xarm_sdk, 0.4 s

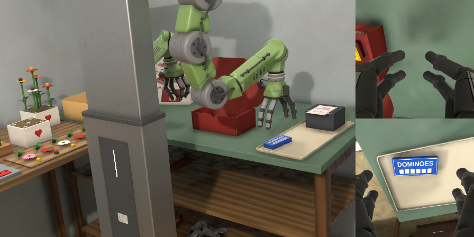R 369 -295 102, 0 -1 -100, 98 -21 0, 126, tips 19 -73 146, 18 72 146, -18 72 146, -18 -72 146. L 429 225 130, 10 -7 -99, 1 100 -7, 30, tips 18 23 147, 18 -23 147, -18 -23 147, -18 23 146. Base. Camera -1084 -1077 629, 72 63 -29, 63 -77 -9
right.set_servo_cartesian([368.8, -294.8, 101.7, 179.8, 0.4, 78.0])
right.set_gripper_position(850)
right.move_thumb(18.7, -72.5, 146.4)
right.move_index(18.4, 72.2, 146.4)
right.move_middle(-18.4, 72.2, 146.5)
right.move_ring(-18.4, -72.2, 146.4)
left.set_servo_cartesian([429.2, 224.9, 130.2, -176.0, 6.0, 179.8])
left.set_gripper_position(204)
left.move_thumb(18.1, 23.3, 146.9)
left.move_index(18.4, -22.9, 146.7)
left.move_middle(-18.4, -23.0, 146.7)
left.move_ring(-18.4, 22.6, 146.4)
base.move(0.0, 0.0, 0.0)

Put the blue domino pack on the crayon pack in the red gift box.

right.set_servo_cartesian([371.0, -294.4, 37.1, 179.7, 0.4, 78.8])
right.move_thumb(18.7, -72.4, 146.4)
right.move_index(18.4, 72.1, 146.5)
right.move_middle(-18.4, 72.1, 146.5)
right.move_ring(-18.4, -71.6, 146.1)
left.set_servo_cartesian([429.4, 224.5, 130.1, -176.0, 6.0, 179.8])
left.set_gripper_position(205)
left.move_thumb(18.1, 23.3, 146.1)
left.move_index(18.4, -23.4, 146.3)
left.move_middle(-18.4, -23.2, 146.3)
left.move_ring(-18.4, 23.0, 146.5)
base.move(-0.1, 0.1, 0.0)
